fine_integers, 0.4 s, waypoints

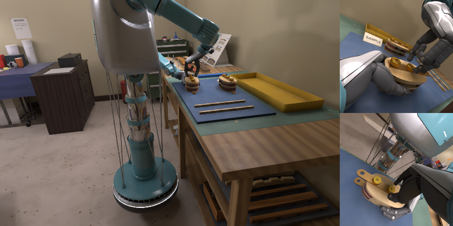R 336 -78 958, 0 1 -100, -90 44 1, 17, tips 15 24 125, 15 69 125, 7 43 74. L 340 -61 901, -25 -92 -31, -97 24 6, 71, tips 16 -3 124, 22 -90 125, 4 -88 125. Base. Camera -218 -1164 1266, 32 85 -41, 93 -37 -5
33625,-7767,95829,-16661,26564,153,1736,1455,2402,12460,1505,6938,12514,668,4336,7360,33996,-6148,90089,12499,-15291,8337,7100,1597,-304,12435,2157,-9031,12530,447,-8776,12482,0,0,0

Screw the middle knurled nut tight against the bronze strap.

33432,-7683,94947,-25728,18002,5,1743,1466,2398,12462,1497,6905,12512,662,4351,7326,34009,-6128,89982,12562,-15212,8233,5544,1893,-1815,12438,2169,-7835,12538,250,-8482,12478,0,8,0
